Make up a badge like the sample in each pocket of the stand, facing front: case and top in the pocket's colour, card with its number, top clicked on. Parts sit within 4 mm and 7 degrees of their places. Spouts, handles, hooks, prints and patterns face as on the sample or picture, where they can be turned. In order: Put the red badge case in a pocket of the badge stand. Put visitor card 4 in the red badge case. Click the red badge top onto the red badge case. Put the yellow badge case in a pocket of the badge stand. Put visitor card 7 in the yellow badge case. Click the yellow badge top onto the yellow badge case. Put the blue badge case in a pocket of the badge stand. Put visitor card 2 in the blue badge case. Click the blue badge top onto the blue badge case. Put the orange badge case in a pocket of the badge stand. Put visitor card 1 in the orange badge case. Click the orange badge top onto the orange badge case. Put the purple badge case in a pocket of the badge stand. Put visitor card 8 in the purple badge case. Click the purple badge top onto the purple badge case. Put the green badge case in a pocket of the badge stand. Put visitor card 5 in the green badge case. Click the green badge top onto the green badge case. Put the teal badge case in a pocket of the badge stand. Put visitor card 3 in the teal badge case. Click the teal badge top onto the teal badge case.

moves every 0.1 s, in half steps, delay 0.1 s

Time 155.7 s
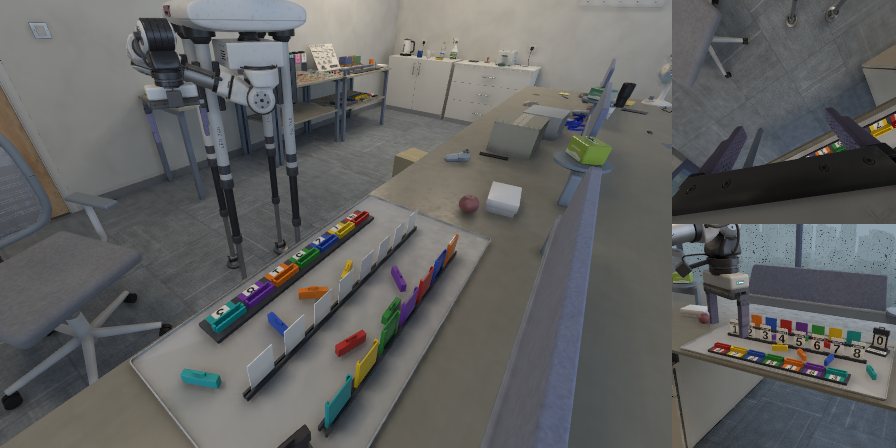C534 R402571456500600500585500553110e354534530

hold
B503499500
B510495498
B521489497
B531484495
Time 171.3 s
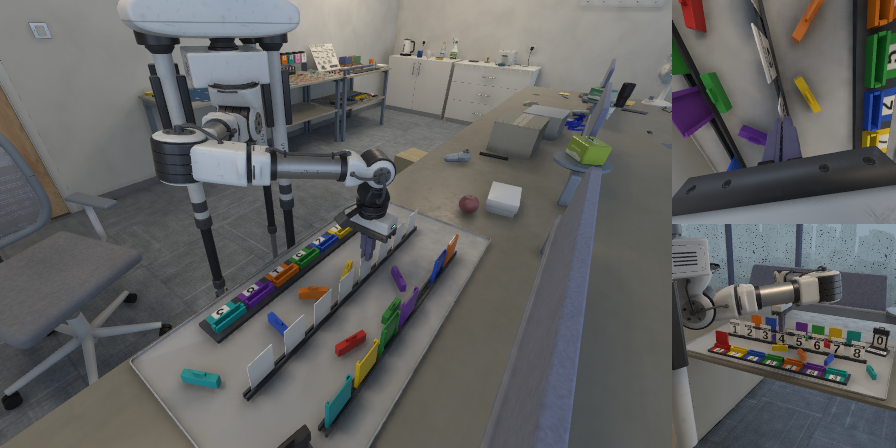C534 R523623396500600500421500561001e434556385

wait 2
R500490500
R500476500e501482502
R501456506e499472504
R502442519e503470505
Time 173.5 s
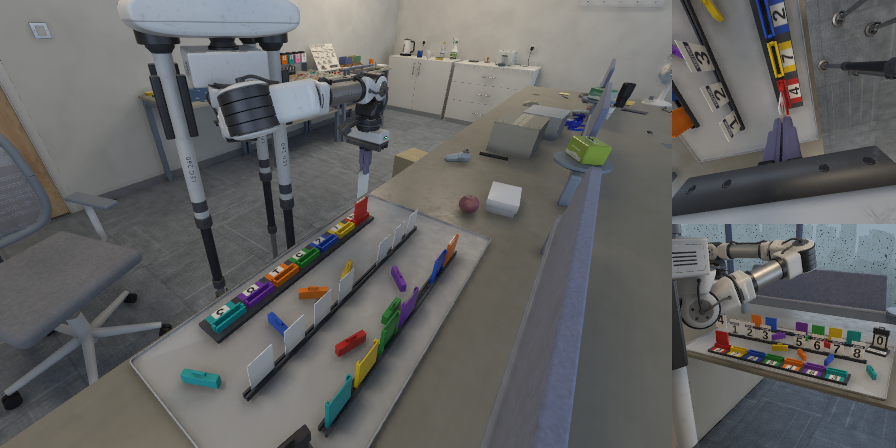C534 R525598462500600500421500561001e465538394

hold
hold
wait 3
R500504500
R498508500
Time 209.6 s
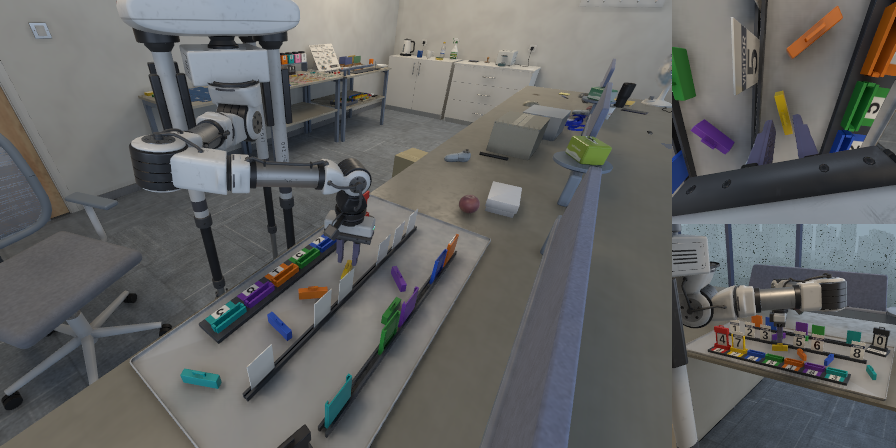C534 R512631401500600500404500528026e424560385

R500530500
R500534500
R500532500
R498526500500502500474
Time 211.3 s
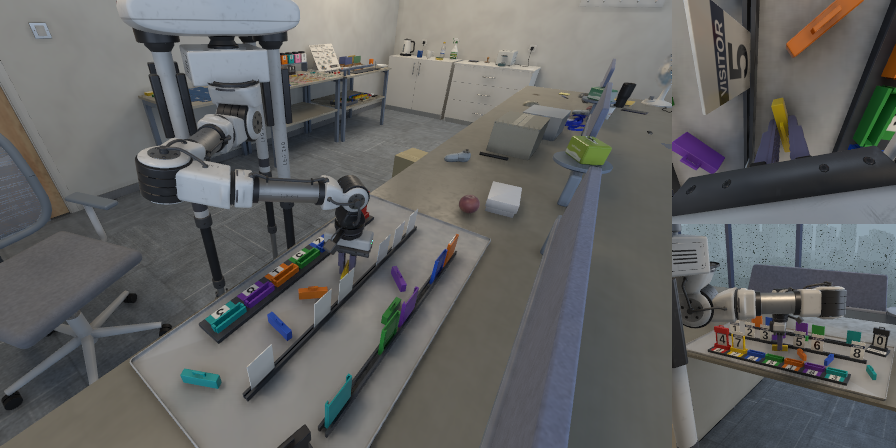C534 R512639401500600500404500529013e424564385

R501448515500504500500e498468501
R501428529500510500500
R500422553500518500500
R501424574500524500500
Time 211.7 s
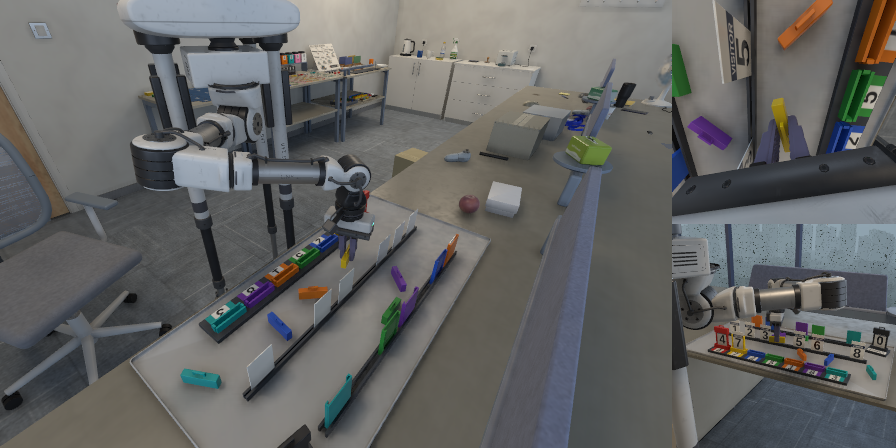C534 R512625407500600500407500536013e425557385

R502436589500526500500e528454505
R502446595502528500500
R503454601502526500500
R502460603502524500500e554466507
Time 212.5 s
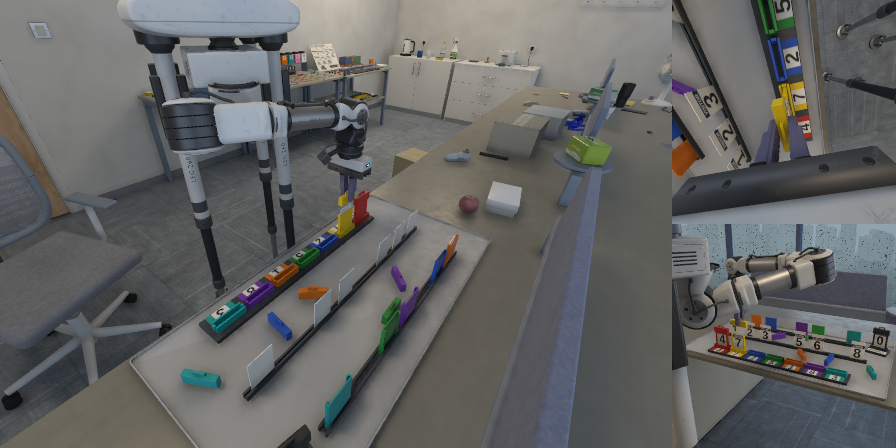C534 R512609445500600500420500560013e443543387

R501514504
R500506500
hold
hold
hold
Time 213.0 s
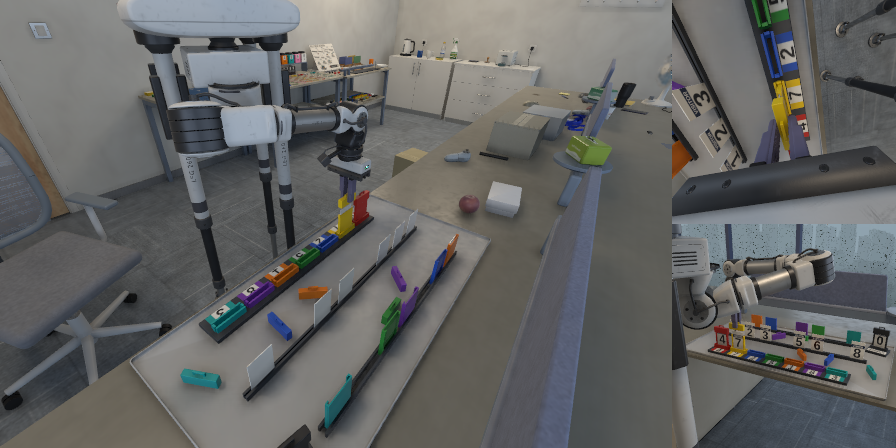C534 R512611446500600500420500560013e444544387

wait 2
R499506496498500500500
R496512493
R495518497
R498522500
R500524500
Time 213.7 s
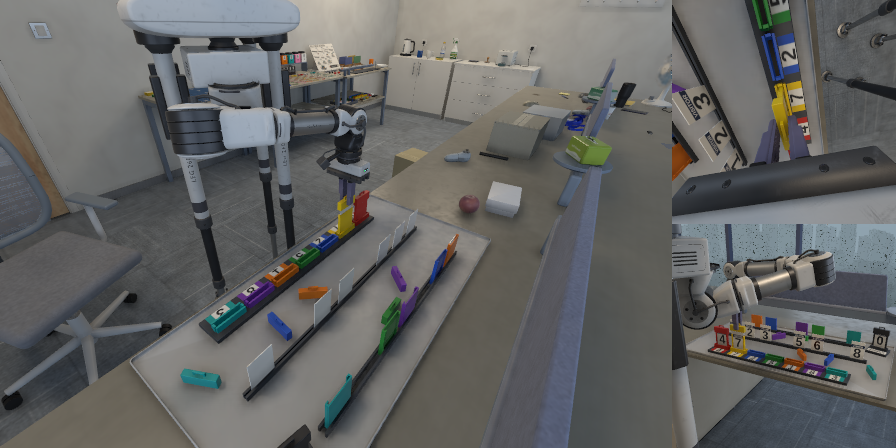C534 R512614445501600500420501560013e443546387

R500524500
R500524500
R500522500e502504499
R500526500
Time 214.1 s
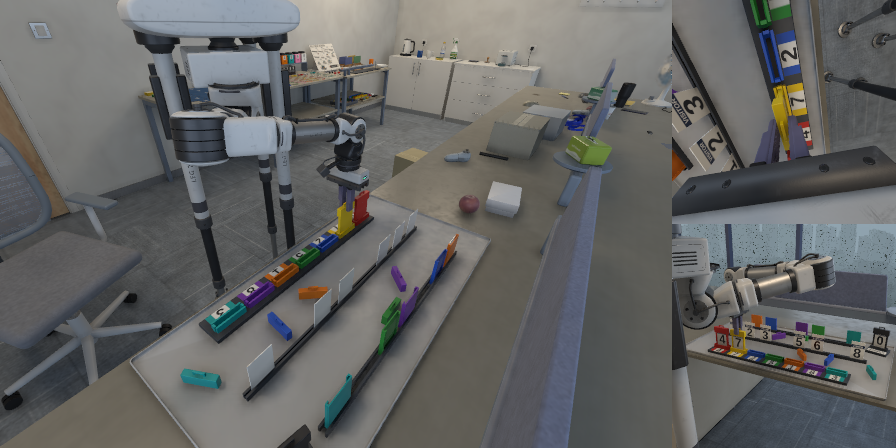C534 R512618445501600500420501560013e444547386

R500530500
R500530500
R500528500
R500512500
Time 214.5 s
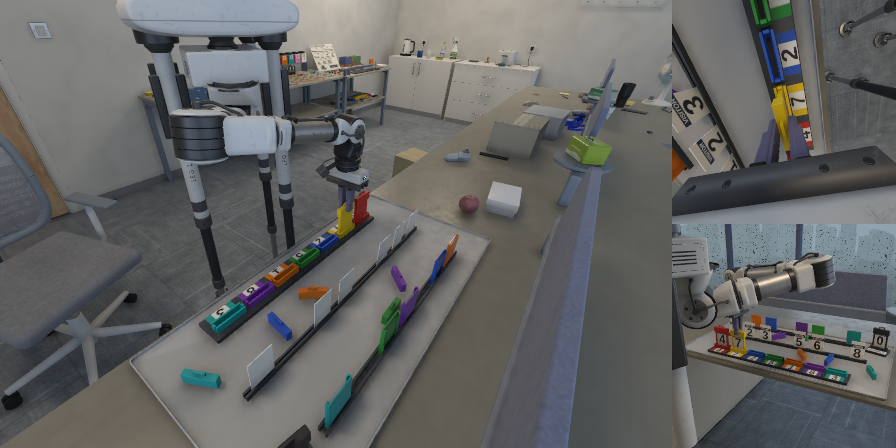C534 R512619445501600499420501560013e444547386

R500494500
R500482500
R500474502
R500480502
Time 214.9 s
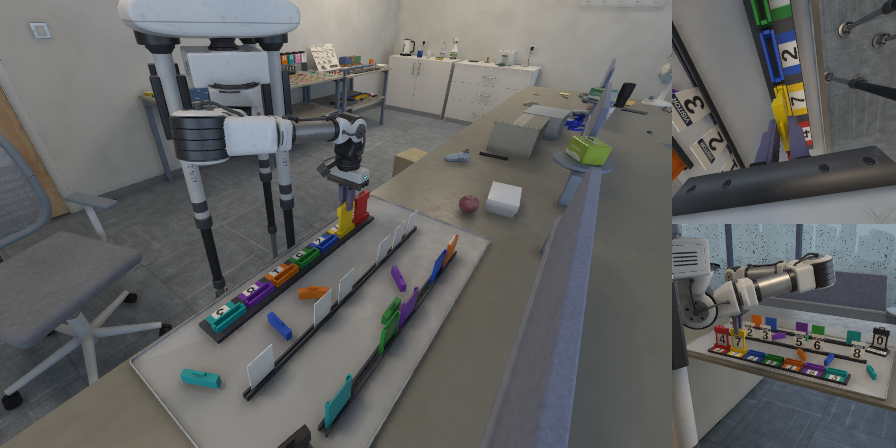C534 R512616445500600500420501560013e444546387

R501490502
hold
hold
hold
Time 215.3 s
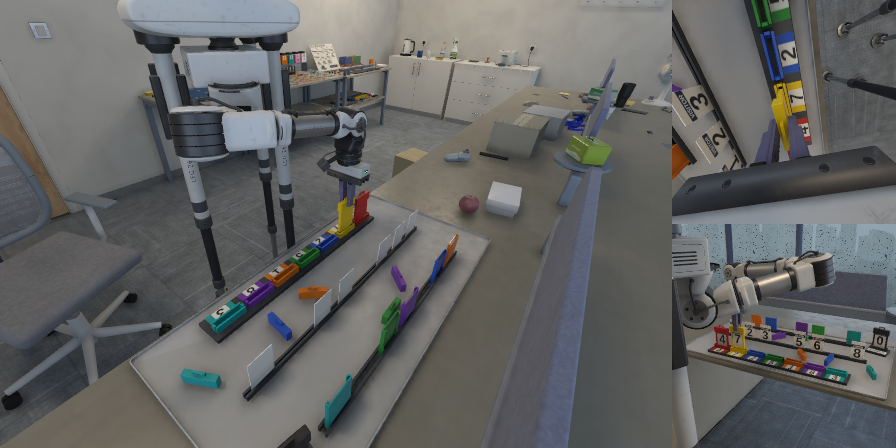C534 R512614446500600500420501560013e444546387

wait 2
R499508498
R499516498
R499518498
R498516500e500500500
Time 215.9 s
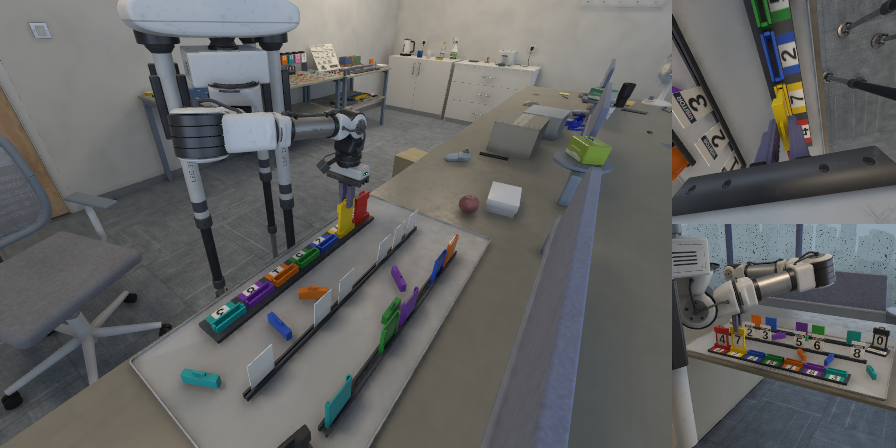C534 R512616445500600499420501560013e444547386

R500512500
R500506500500500500513
R500504500
hold
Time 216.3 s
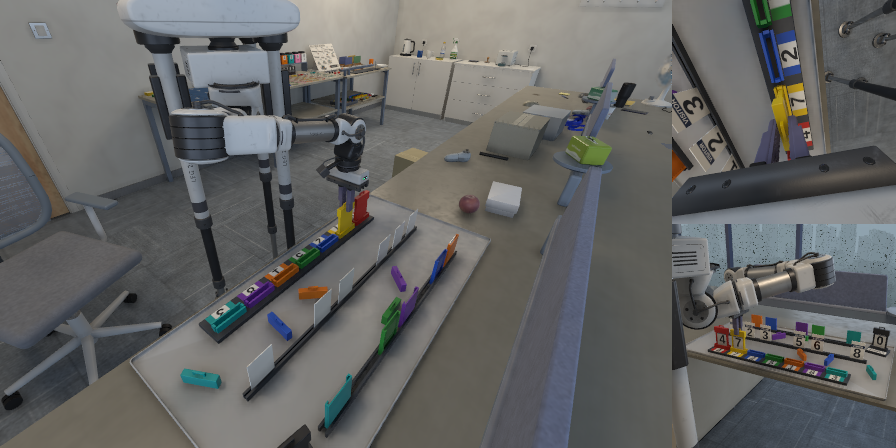C534 R512619445501600499420501560013e444547387

hold
R500500500
hold
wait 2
R500488500
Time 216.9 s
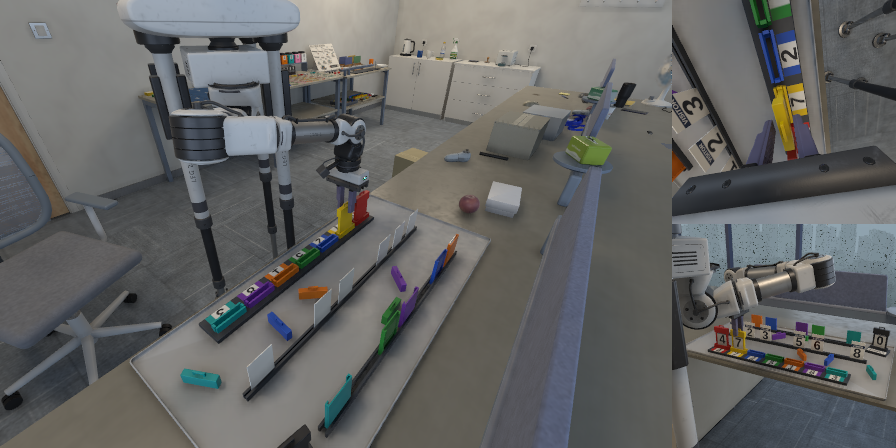C534 R512619445501600500420501560026e444547387

R500474500
R505460497500502500500
R513452491500508500500
R531458474500530500500e503474507
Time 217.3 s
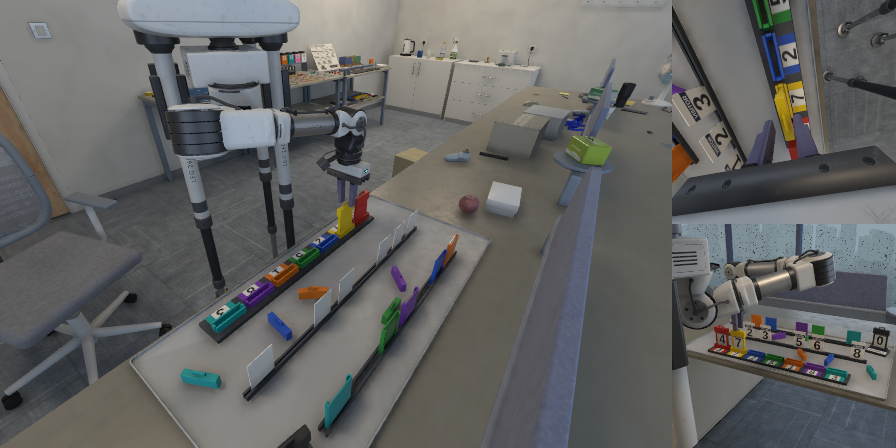C534 R513611444501600499422501562026e443544387

R548472462500552500500e512472509
R550486461500566500500e519478509
R545494465500572500500e517484506
R540498468500576500500e519482509
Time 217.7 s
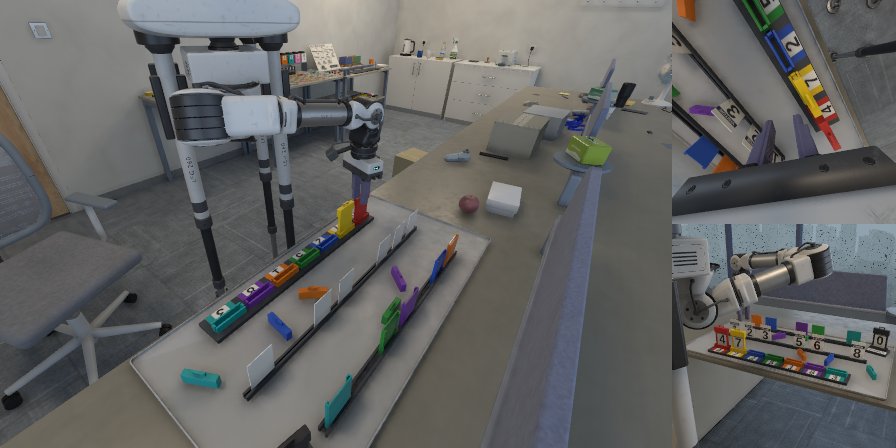C534 R523606436500600500458500591026e446539389

R538500470500576500500e519490507
R538500472500576500500e521518497
R538502472500576500500e523520497
R538504470500576500500e522502503
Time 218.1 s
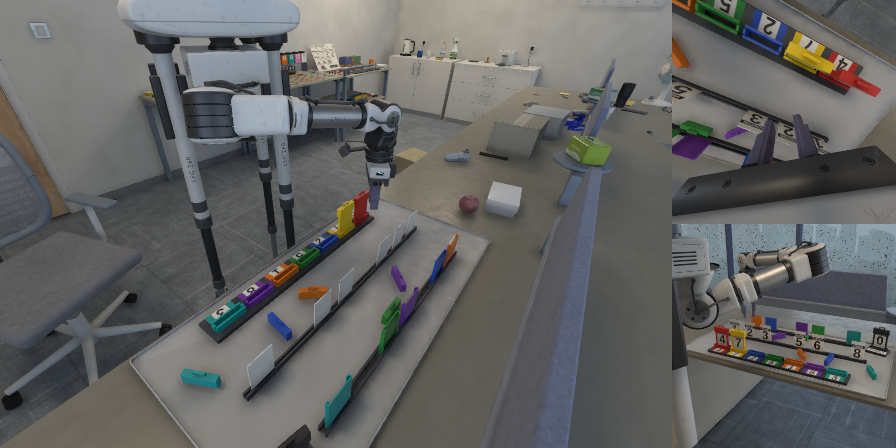C534 R531606430500600500514500599026e451540389

R538504470498576500500e521492507
R538502472498576500500e522488509
R536504469500576500500e522488509
R536504469500576500500e522488509
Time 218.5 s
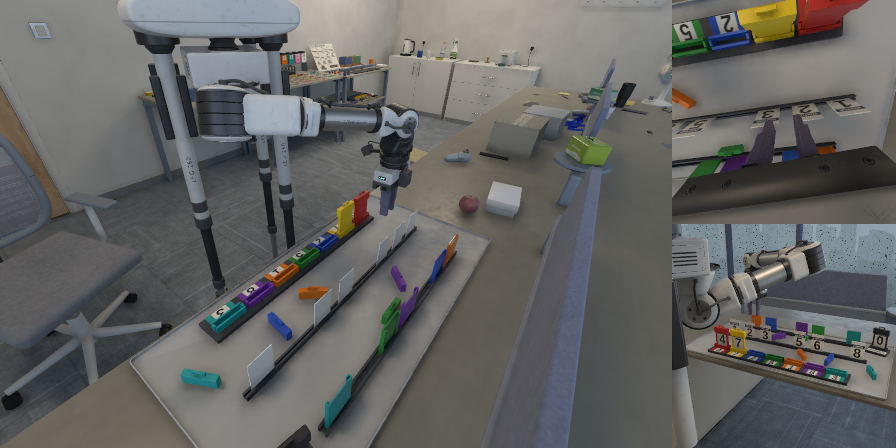C534 R540607424500600500566500575026e456538391

R538506470498576500500e525500506
R538506472498576500500e525528498
R538508472500576500500e525526500
R538508472500576500500e525508506
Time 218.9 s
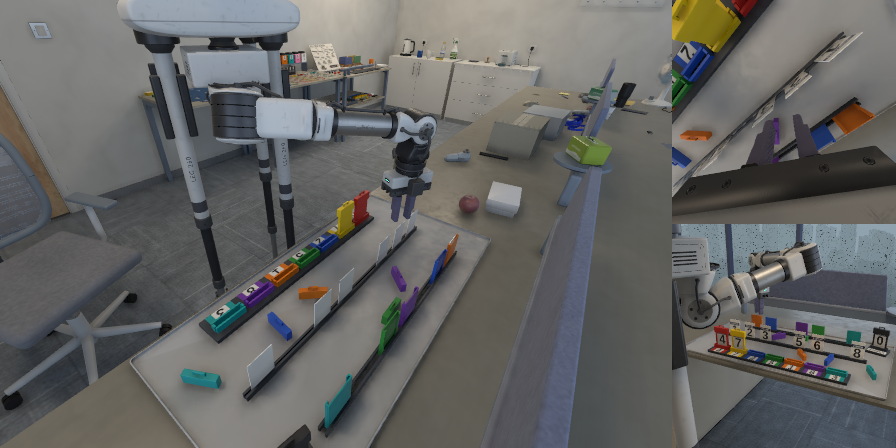C534 R548609417499600500596501527026e462541392

R538506470498576500500e526496510
R538508470498576500500e528498511
R538510468499574498500e528500511
R545514465499572498500e534506512
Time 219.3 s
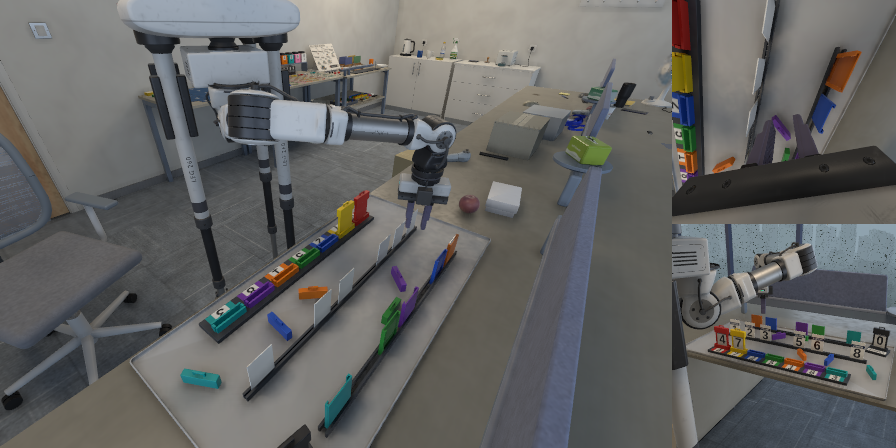C534 R556610411500600500595500470026e468541394

R553516459498566500500e543512516
R558526456500544500500e551522518
R555532458500522500500e549530518
R536532471e533532510
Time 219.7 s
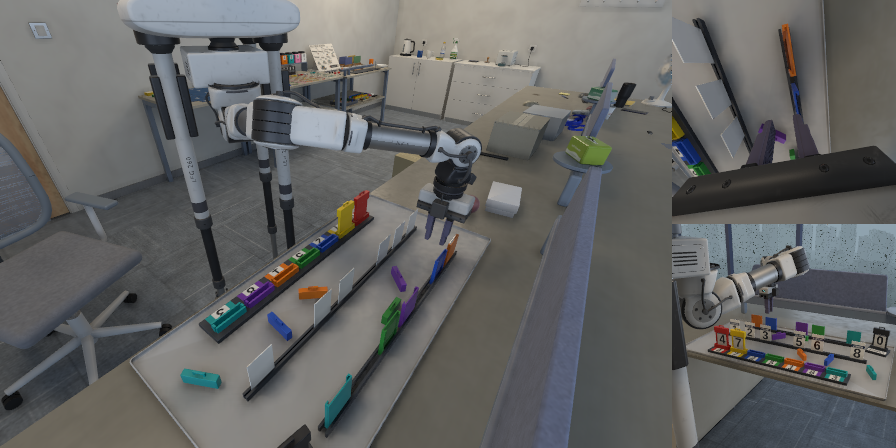C534 R568615402499600501579501439026e479546398

R515526489e514520503
R505516497
hold
hold
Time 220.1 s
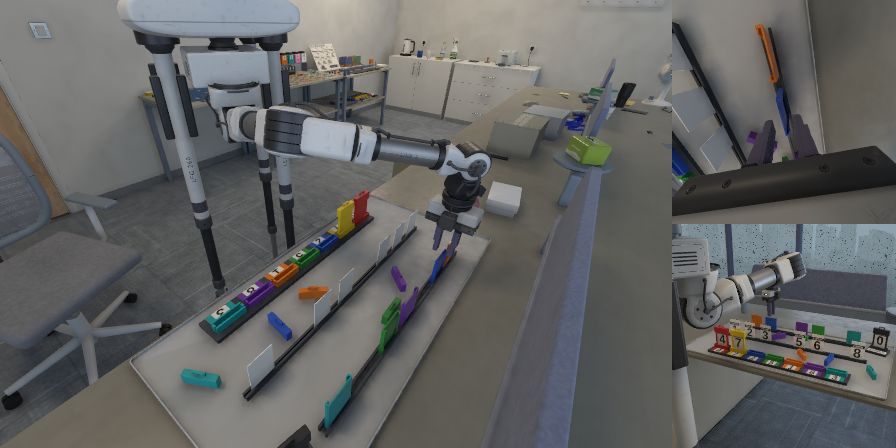C534 R570619400500600500579500439026e481549399

hold
hold
R500508502
R501516502
R502526500
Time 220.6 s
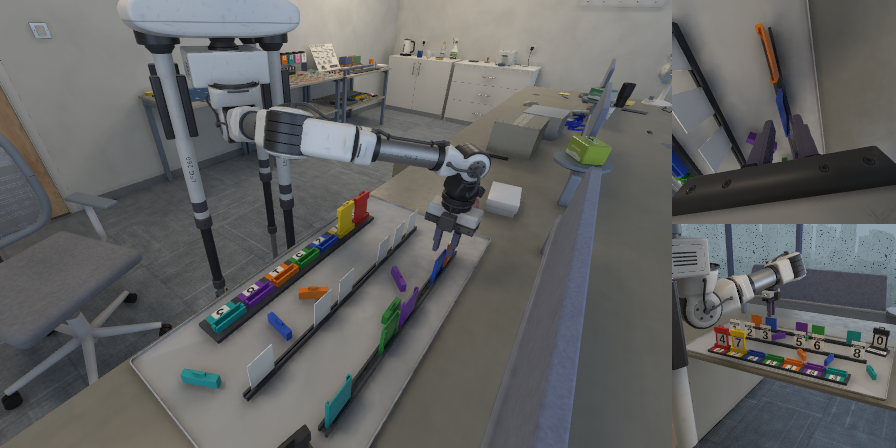C534 R570621400500600500579500439026e481549398

R502530500
R500528500
R500520500500500500480
R500512500
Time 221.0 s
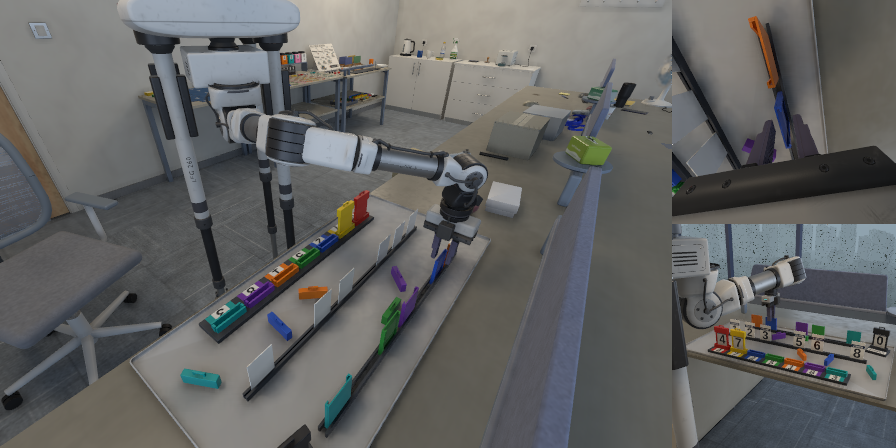C534 R571627400500600500579500439026e482553398

R500506500
hold
hold
R500500500
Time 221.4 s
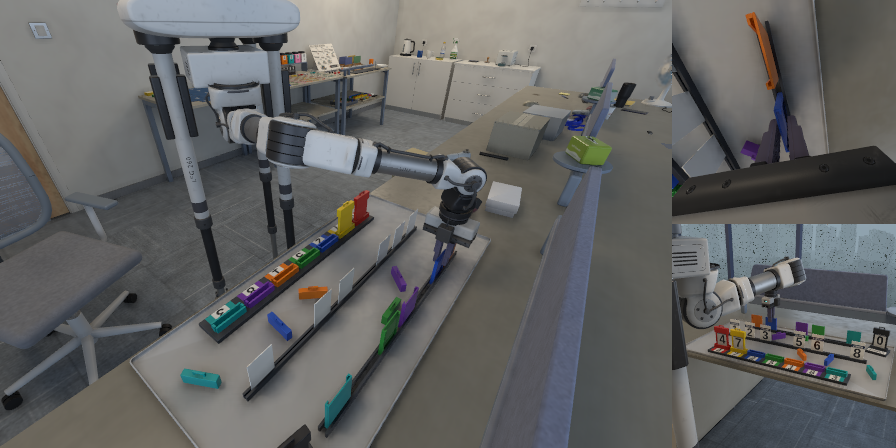C534 R571627400500600500579500439007e482553398

hold
hold
R500500500500500500497
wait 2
R500488500
R500474502
R498452501500494498500e492472500
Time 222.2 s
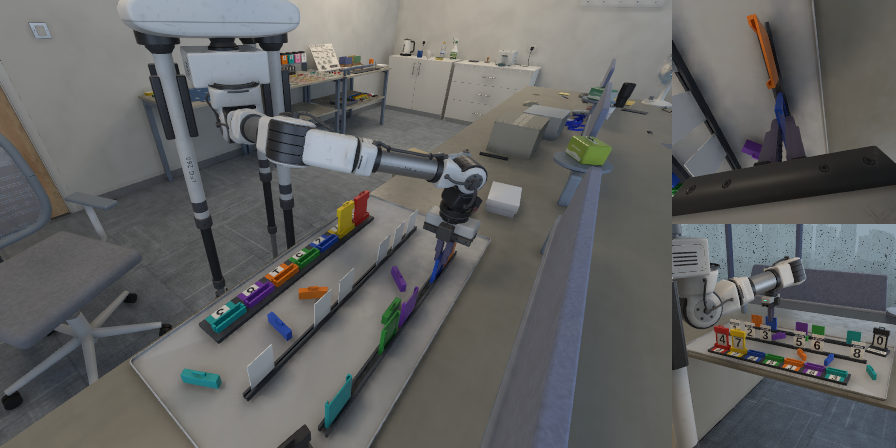C534 R571625400500600500579500439007e481552398

R491438504500486500500e485462501
R475430509500464500500e473460494
R461434516500442500500e460462488
R455448516500430500500e454472485
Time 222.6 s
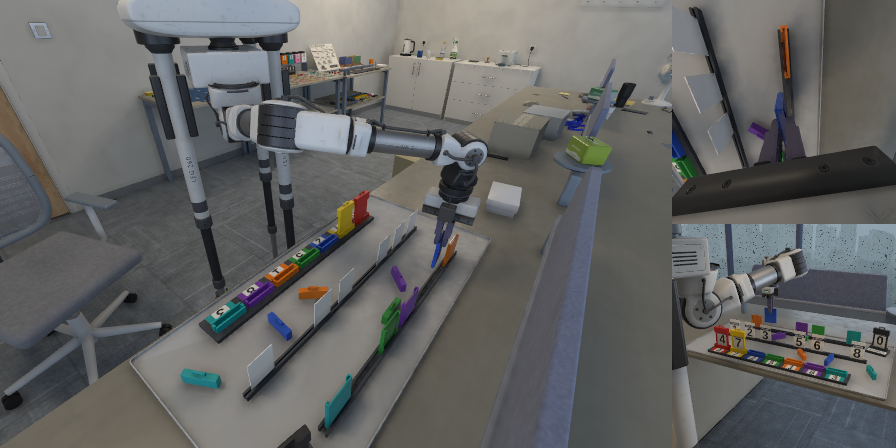C534 R566611402500600500592500462007e475544397

R455462518500426500500e457484484
R454472520502424500500e457490484
R450478519501424502500e456492485
R450482519500424502500e456496485
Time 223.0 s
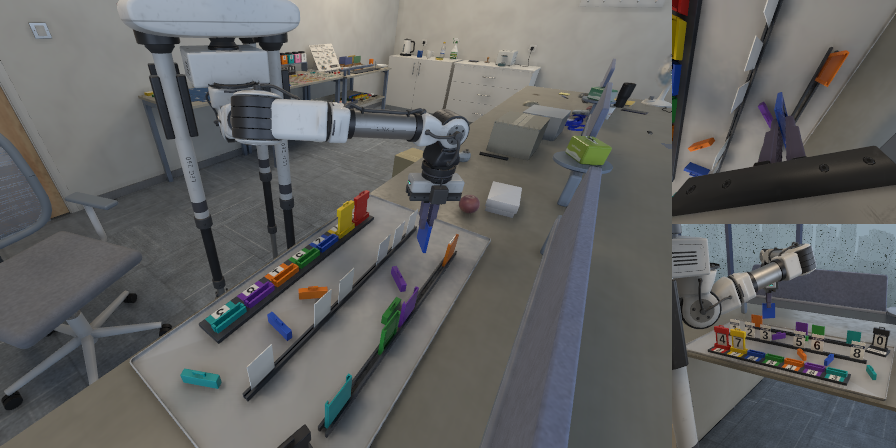C534 R555604407500600500598500518007e465541393

R450484521500424500500e454498485
R448488521502424500500e454498487
R448490521502424500500
R448494521502424500500
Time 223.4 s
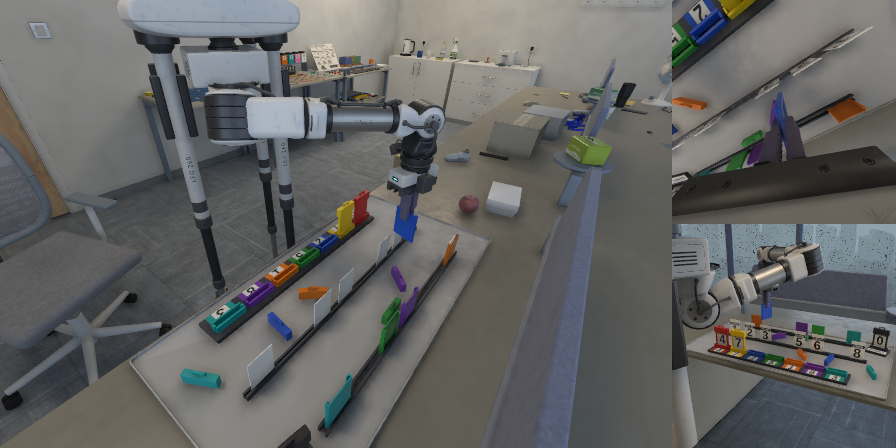C534 R544601411501600500573500569007e455541390

R447496522500424502500
R445498522500424502500e457508490
R448498521502424500500e457508492
R448502521502424500500e457512492
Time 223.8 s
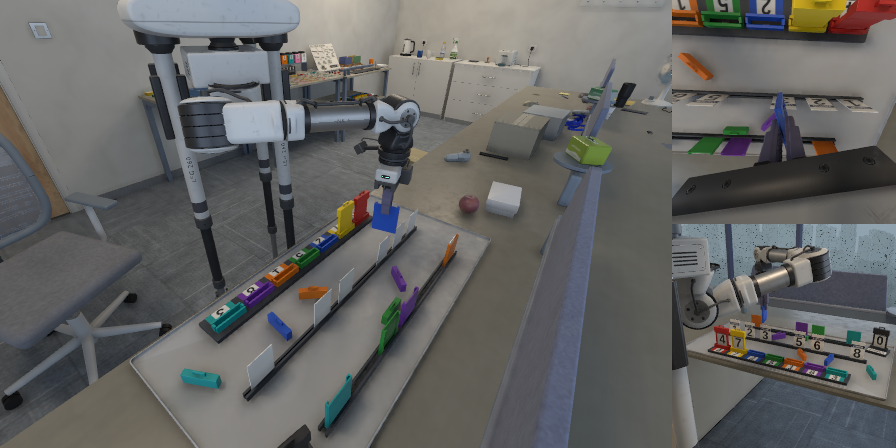C534 R532600415500600500524500597007e446543388

R447504522500424500500
R445506522500424500500
R445508522502424500500
R447510522502424500500e458524494
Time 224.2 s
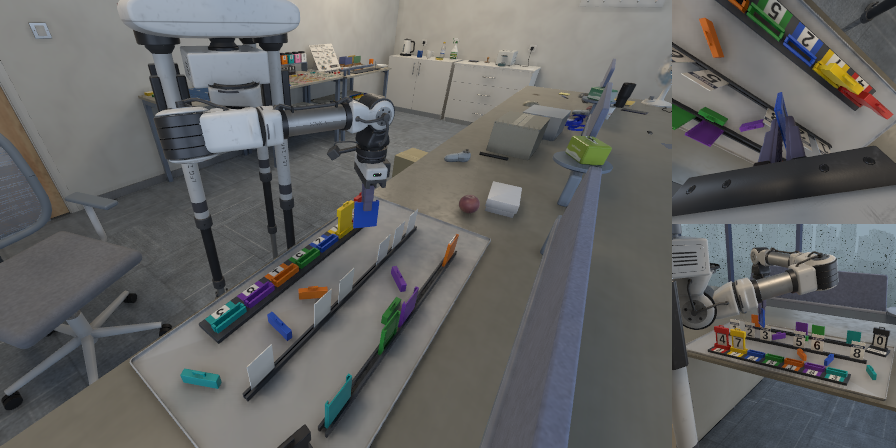C534 R520602420501600500467500594007e436548386

R445514522500426500500e458522496
R434524526500432500500e447528498
R425534530500442500500e440534500
R434548527500464502500e449534500
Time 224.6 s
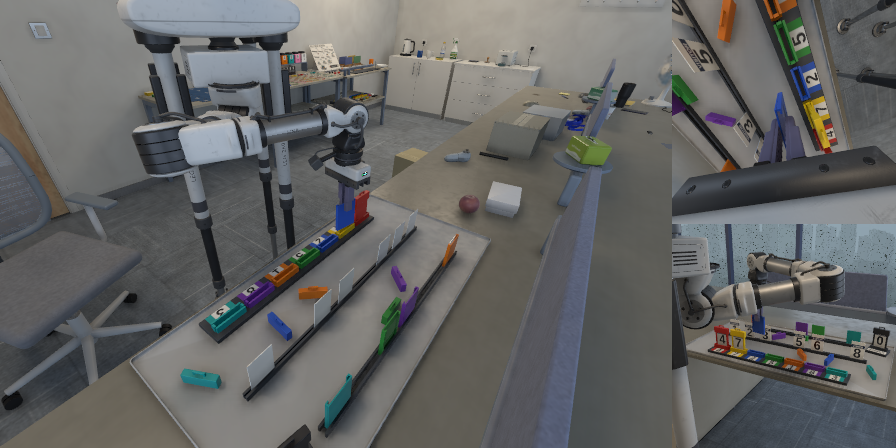C534 R506607426501600500425500566007e425554385

R450556521500486502500e462526503
R472548512
R489532504
R500516502
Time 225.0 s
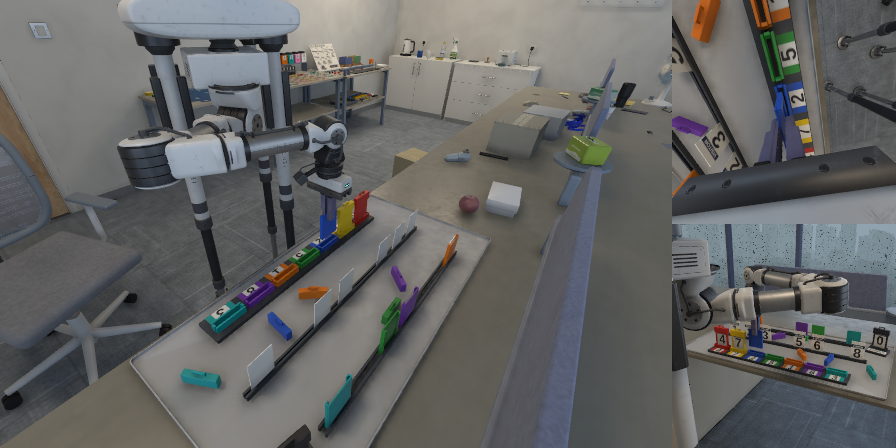C534 R499617428500600500421500561007e419559386

R500506500
hold
hold
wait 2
R500508500500498498500
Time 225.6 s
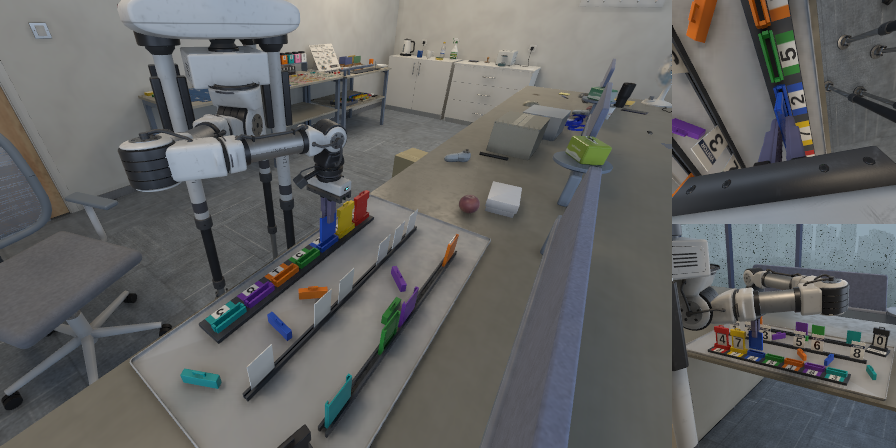C534 R499618428500600500421500562007e419560386

R498518500
R498524500
R500526500
R500524502
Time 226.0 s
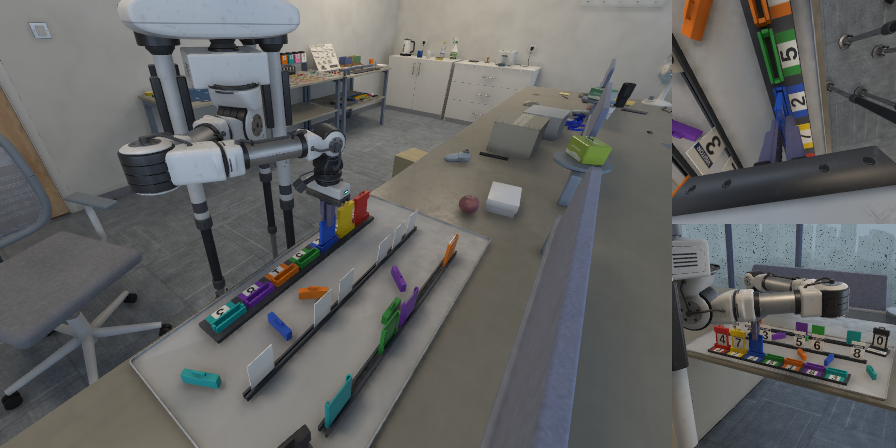C534 R499622428501600500421500561007e419563386

R500520502
R500510500
hold
hold
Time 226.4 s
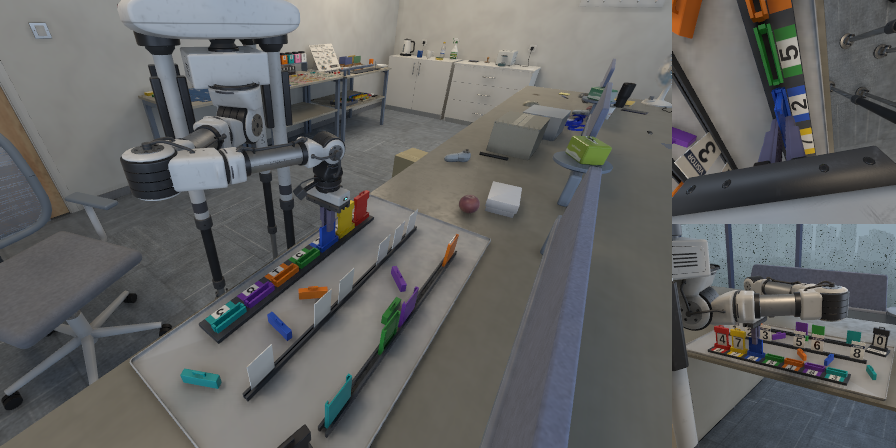C534 R499625428501600500421500561007e419564386

R500500500500500500519
hold
hold
hold
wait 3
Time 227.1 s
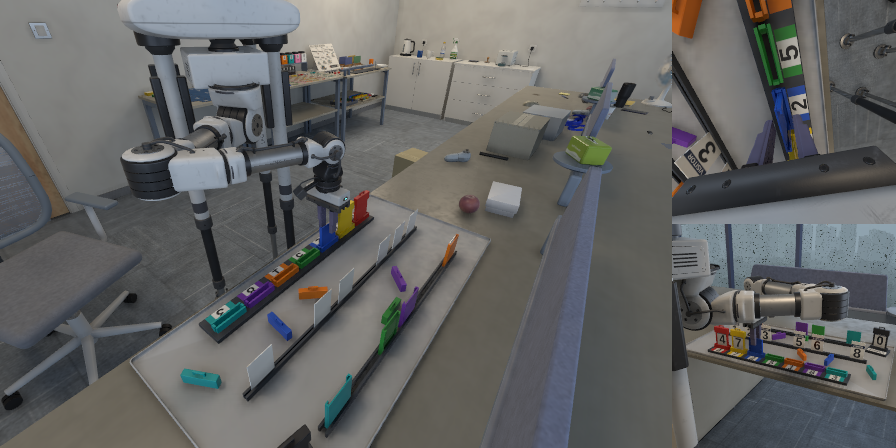C534 R499625428501600500421501561026e419564386

hold
R500496500
R500486500
R502472499
R508460500
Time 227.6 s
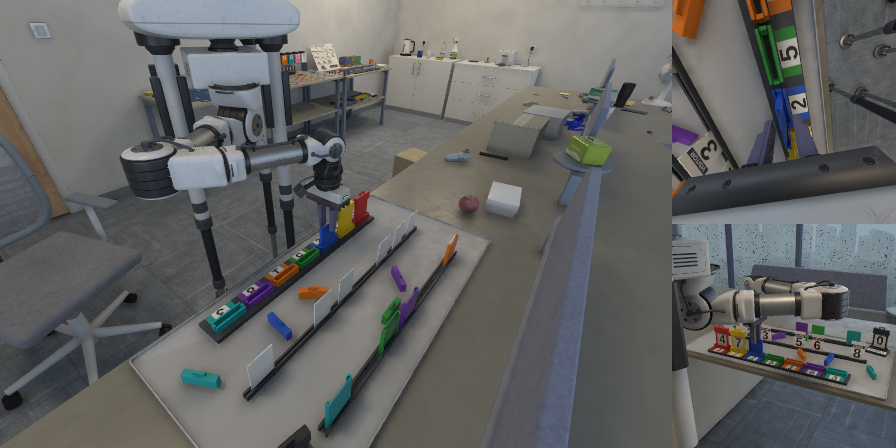C534 R499622428501600500421501561026e419563386

R529458501e533470498
R557466501
R580476500
R592486501
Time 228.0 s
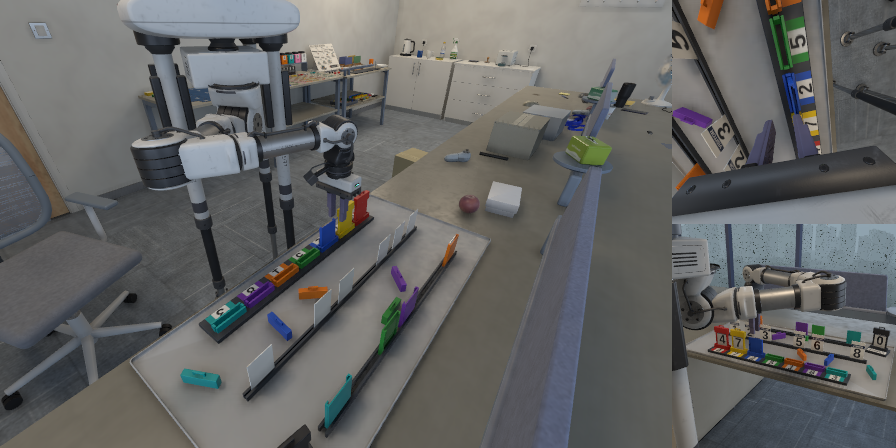C534 R510614429501600500421500561026e431558385

R596490502
R598494503e597492509
R598498503e593490514
R598504503498500500500e590498517
